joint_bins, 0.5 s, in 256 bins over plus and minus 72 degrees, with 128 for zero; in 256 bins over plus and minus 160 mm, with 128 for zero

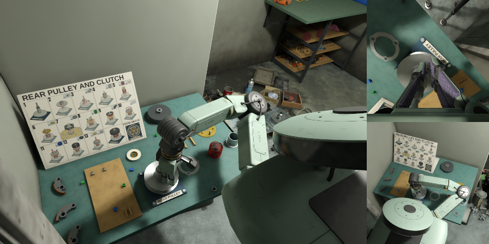R joints 39 101 -63 138 -62 99 -119, 465 155 939, -1 0 -100, -67 74 1, 10. Torso joints 611. Base. Camera 51 379 1699, 60 -37 -71, -46 -88 7

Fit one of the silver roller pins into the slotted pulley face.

129 130 127 127 128 126 125 19 128 128 128 128
